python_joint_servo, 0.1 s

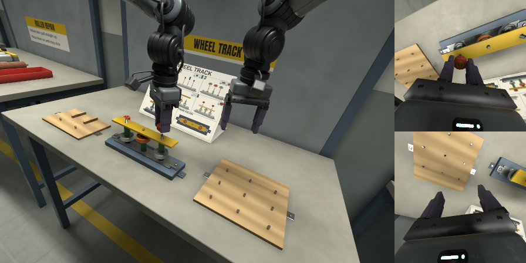R joints 85 60 -120 116 -59 -17 115, 354 -316 1037, 0 0 -100, -44 90 0, 80. L joints 65 -9 -107 84 -75 -23 149, 291 -105 994, 0 0 -100, 56 83 0, 30. Torso joints 659. Base. Camera -109 -365 1255, 82 30 -49, 41 -90 14
right.servo_j([1.475, 1.053, -2.087, 2.019, -1.038, -0.291, 2.013])
right.gripper.move(0.080)
left.servo_j([1.141, -0.150, -1.863, 1.470, -1.301, -0.401, 2.604])
left.gripper.move(0.030)
torso.move(0.659)
base.move(0.000, 0.000, 0.000)

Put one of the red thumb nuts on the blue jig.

left.servo_j([1.135, -0.150, -1.868, 1.461, -1.292, -0.404, 2.595])
left.gripper.move(0.000)
